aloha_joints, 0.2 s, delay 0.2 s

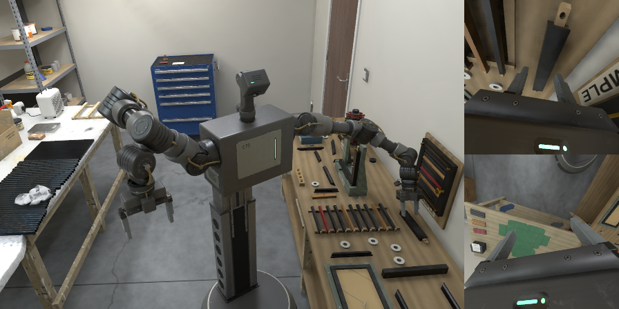R joints -5 140 7 97 -80 49 107, 378 -538 1357, 0 0 -100, 0 100 0, 110. L joints 20 73 -42 57 -50 12 38, 401 709 844, 32 -12 -94, 47 88 4, 52. Torso joints 844. Base. Camera 1156 -702 2001, -76 43 -49, 51 86 -5
[0.357, 1.276, -0.730, 0.988, -0.875, 0.213, 0.662, 0.48, -0.093, 2.446, 0.115, 1.687, -1.405, 0.859, 1.860, 1.00, 0.844, 0.000, 0.000, 0.000]

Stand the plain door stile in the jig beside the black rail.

[0.390, 1.235, -0.757, 0.898, -0.875, 0.228, 0.614, 0.48, -0.095, 2.447, 0.116, 1.686, -1.404, 0.860, 1.861, 1.00, 0.844, 0.000, 0.000, 0.000]
